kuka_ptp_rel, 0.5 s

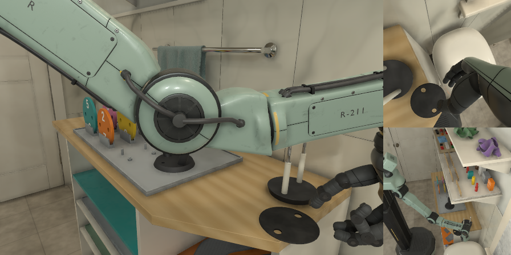R joints 24 44 57 6 -107 28, 654 -184 49, -43 57 -70, 48 -52 -71, 47, tips 19 20 148, 30 86 150, 8 87 150, -13 49 79. Torso joints 579. Base. Camera 225 -427 345, 45 84 -29, 88 -47 1

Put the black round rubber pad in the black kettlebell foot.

PTP_REL {A1 9.40, A2 3.95, A3 -16.71, A4 15.73, A5 0.58, A6 19.03}
GRIP(26.0)
SET_thumb({thumb_x 0.5, thumb_y 10.7, thumb_z -1.4})
SET_index({index_x -0.5, index_y -8.6, index_z -0.9})
SET_middle({middle_x 0.0, middle_y -8.1, middle_z -1.4})
